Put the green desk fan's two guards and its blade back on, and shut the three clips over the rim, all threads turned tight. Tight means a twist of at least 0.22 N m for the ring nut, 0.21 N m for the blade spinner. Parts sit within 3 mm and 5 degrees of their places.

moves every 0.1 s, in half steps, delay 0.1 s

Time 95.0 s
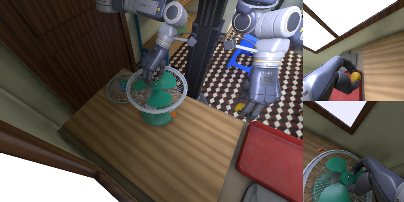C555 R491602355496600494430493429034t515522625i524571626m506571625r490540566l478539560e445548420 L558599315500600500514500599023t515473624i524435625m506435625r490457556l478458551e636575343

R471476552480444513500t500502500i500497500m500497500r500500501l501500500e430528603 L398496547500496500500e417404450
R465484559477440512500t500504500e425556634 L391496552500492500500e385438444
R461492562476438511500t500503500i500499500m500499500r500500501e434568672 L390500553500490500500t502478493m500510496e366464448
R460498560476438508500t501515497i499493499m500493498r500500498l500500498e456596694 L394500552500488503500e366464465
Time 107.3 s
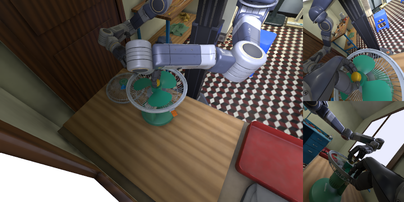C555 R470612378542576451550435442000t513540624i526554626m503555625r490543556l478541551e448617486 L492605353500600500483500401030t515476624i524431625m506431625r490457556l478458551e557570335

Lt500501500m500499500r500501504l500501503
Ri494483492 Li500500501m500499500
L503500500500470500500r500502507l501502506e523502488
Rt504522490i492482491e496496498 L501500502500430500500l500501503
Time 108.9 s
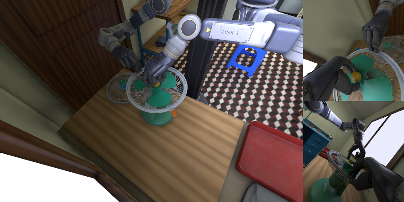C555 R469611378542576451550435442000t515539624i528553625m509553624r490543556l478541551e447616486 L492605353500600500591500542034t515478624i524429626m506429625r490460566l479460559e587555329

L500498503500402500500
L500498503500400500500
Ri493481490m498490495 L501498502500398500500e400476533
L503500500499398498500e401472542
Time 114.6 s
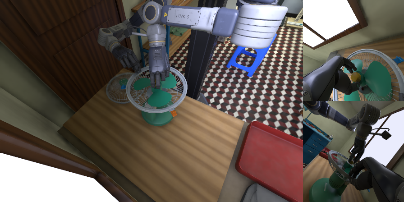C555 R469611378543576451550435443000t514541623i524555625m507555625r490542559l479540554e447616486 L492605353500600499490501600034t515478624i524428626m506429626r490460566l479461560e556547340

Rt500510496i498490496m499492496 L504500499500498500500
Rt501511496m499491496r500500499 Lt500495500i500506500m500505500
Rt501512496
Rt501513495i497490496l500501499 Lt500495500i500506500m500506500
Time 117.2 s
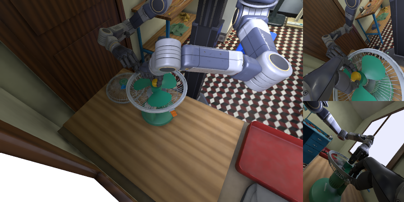C555 R469611378542576451550435442000t514541623i525554625m507555624r490542558l478541553e447616486 L492606353500600501529501404024t516473624i524434625m506434625r490458556l478458551e567574331

Re500500497 L501498502499578498500t500490498i500505499m500504499e424470529
L502498503499540498500t501500500i501500500m500500501
L504498502t500501500i500498500m500498500
L504500499497502500500t499502500i500497500m500496500
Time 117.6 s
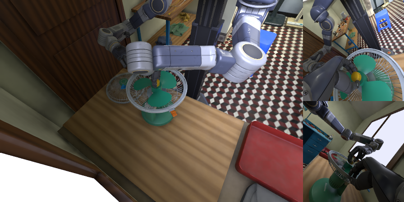C555 R469611378543576451550435443000t515541623i525554625m507555625r490542558l478541553e447616486 L492606353500600501483501401026t517475625i524434625m506434625r490458556l478458551e557571335

Lt499502500i500496500m500495500
L503500500m500497500
Li500498500
L503500500498476501500m500499500r500500503l500500502
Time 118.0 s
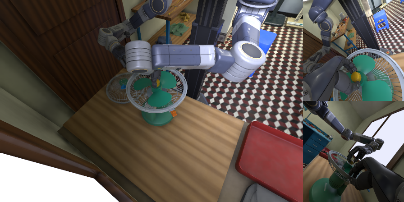C555 R469611378542576451550435443000t515541623i525554625m507555624r490542558l478541553e447616487 L492606353500600500483500401032t516477625i524430625m506430625r490458556l478458551e557570335

L503500500498436501500i499499500r500501504l500501503e560510473
L504498499500410500500t499501500m500499500r500503504l501503504
L504498499501402502500r500501505l501502505e597508472
Rt504515494 L503498500501400502500r500501505
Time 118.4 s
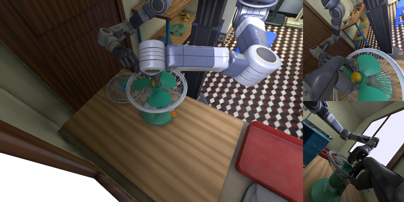C555 R469611378543576451550435443000t515541623i525554625m507555625r490542558l478541553e447616487 L492606353501600499523499403034t516478625i524429625m506429625r490459560l478460554e568572331

L503498500501400502500l500500503
L503498500501400502500l500500502e578470494
L503500500500402500500r500500502l500500502
L501500502501408502500e546420508
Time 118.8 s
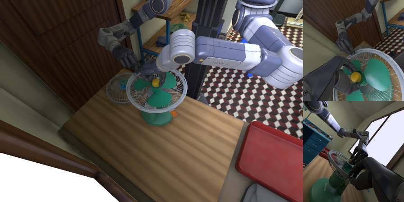C555 R469611378542576451550435443000t515541623i525554625m507555625r490542558l478541553e447616486 L492606353501600499589499454035t515478625i523428625m506428625r490460565l479461559e590566328

L501500502501414502500
L503498500500418500500e501430514
L501498502500420500500e474478505
L500500503501418502500e456504498
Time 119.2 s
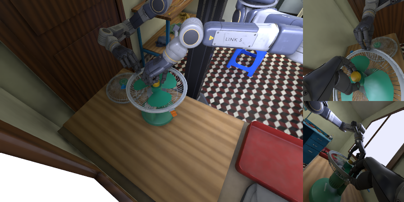C555 R469611378542576451550435443000t515541623i525554625m507555625r490542558l478541553e447616486 L492606353501600499599499516035t515478625i523428625m506428625r490460566l479461560e591553330

Rt503513495 L500500500501412502500
L500498500500404500500
L501498502500400500500e407454530
L501498502498400501500e403458538
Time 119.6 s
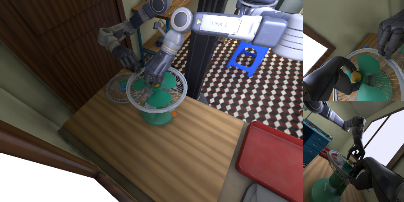C555 R469611378542576451550435443000t515541623i525554625m507555625r490542558l478541553e447616486 L492606353500600500566500575035t515478625i523428625m506428625r490460566l479461560e575547333

L502498499500398500500
L502498499500398500500e406496538
L504500502500422500500
L502500503499464498500
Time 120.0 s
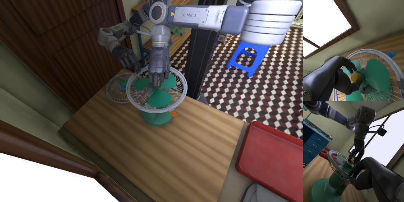C555 R469611378542576451550435443000t515541623i525554625m507555625r490542558l478541553e447616486 L492606353499600500505500600035t515478625i523428625m506428625r490460566l479461560e560544339

hold
hold
Lt500494500i500505500m500505500
hold
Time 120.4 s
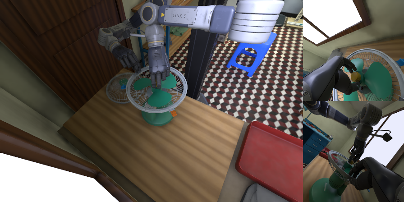C555 R469611378542576451550435443000t515541623i525554625m507555625r490542558l478541553e447616486 L492606353500600499489501599035t515478625i523428625m506429625r490460566l479461560e555545341

L503498500i500505500m500505500
Lt500495499i500502499m500502499
Lt501485495i499506498m500506497r500500498l500500498
Lt502475491i499511496m499511495r500500497l501500497
L503500500501522502500t502475492i499511497
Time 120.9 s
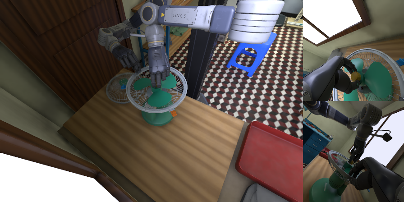C555 R469611378543576451550435443000t515541623i525554625m507555625r490542558l478541553e447616486 L492606353500600499490501599025t515473624i524433625m506433625r490460564l479461558e555545341

L502498499501562502500t502475491i499512496m499512495r500500497l501499497e553492477
L504498499500590500500t502475491r500500497e578514461
L504498499500598500500l500500498
L502498499500598500500r500500497l500500498
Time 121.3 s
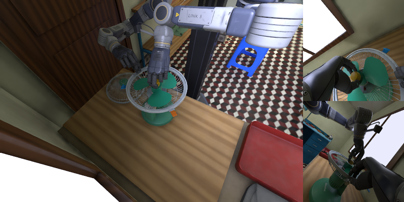C555 R469611378543576451550435443000t515541623i525554625m507555625r490542558l478541553e447616486 L492606353500600500547500588024t516472624i524434625m506433624r490460561l479460555e570547334

L502498499500600500500
Rt504514495i496488495m499492497 L502498499501596502500t502476491i498511497m500511496r500499497l500499498e588548477
L502498499501592502500t501477492i498510497m500510496l500499498
L500498500501588502500
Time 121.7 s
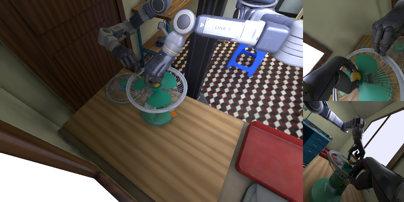C555 R469611378542576451550435443000t515541623i523554625m506555625r490542558l478541553e447616486 L492606353501600499594500535024t516472624i524433625m506433624r490459558l479459553e588557329

L500498500501586502500t501479493m500510497r499499498l500499498
L500498500500586500500
L500498500500590500500e482558496
L500498500502594499500i499510498m500509497r500498499
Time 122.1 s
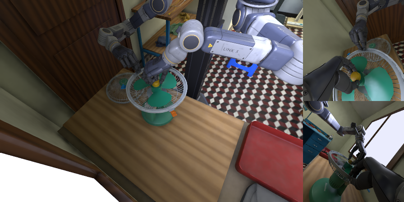C555 R469611378542576451550435443000t515541623i523554625m506555625r490542558l478541553e447616486 L492606353500600499598499478024t516472624i524433625m506433625r490459556l478458551e591568328

L500498500502598499500t500479494e440534503
L501500502500600500500t499480494i499509498
L500500503500600500500t499481494e414500512
L500500503500600497500t499482494m500508497e404482519
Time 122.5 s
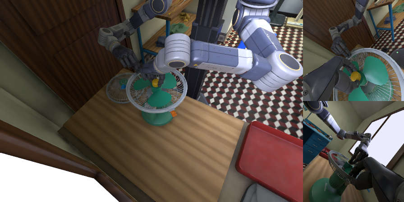C555 R469611378542576451550435443000t515541623i523554625m506555625r490542558l478541553e447616486 L492606353499600499550500413024t516473624i524433625m506433625r490457556l478458551e576575329

L501500502500602497500t499483495i498508498
L502500503499600498500t499486496i499507498m500506498e402478533
L501498504499568498500t499494498i500503499m500503499
Lt500501500i501500500m500499500
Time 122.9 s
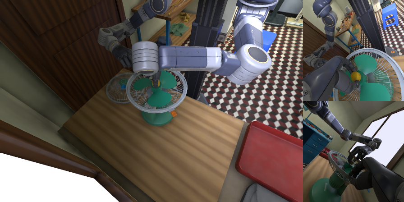C555 R469611378543576451550435443000t515542623i523555625m506555625r490542558l478541553e447616486 L492606353499600500487500401025t516473624i524434625m507433625r490457556l478458551e558572335

L504500502499474498500t500501500i500498500m500498500
L503500500499428498500t500502500i500496500m500496500e568514474
L503500500500404500500t500502500i500496500m500496500
L504498502500400500500i500497500m500498500e594508475
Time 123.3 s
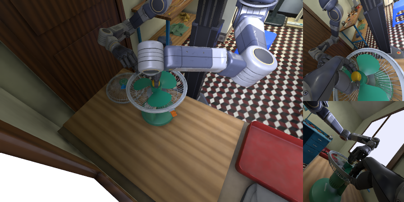C555 R469611378543576451550435443000t515542623i523554625m506555625r490542558l478541553e447616486 L492606353500600499529499404031t516476624i524430625m507429625r490457556l478458551e569574330

L504498502501400502500i500499500
L503500500501400502500t500501500r500501502l500501501e586484488
L503500500501404502500t499501500r500503503l501502505
L503498500501408502500r500502506
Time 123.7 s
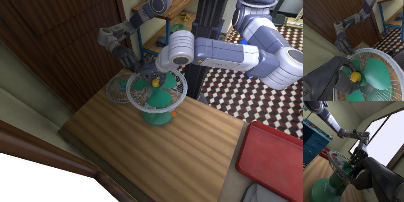C555 R469611378543576451550435443000t515542623i523555625m506555625r490542558l478541553e447616487 L492606353500600499582499443033t516477624i524429625m507429625r490458557l478459551e584573328

L501498502501410502500m500499500r500501504l500501503e538440504
Rt503513495m499491496 L501500502501414502500i499499500l500500502
L501500502501416502500r500500502l500500502
L501500502503416500500e469460508
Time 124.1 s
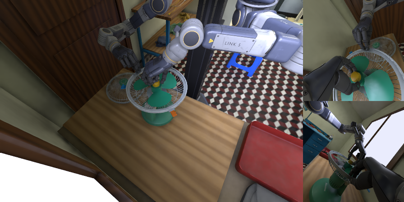C555 R469611378543576451550435443000t515542623i523554625m506555625r490542558l478541553e447616486 L492606353500600499600500505034t515478624i524428625m507428625r490459561l478461556e593560328

L501498502502416499500r500500502l500500502e448496501
L500498500500410500500r500500502
L500500500500404500500r500500502l500500502
L500498500500400500500r500500502
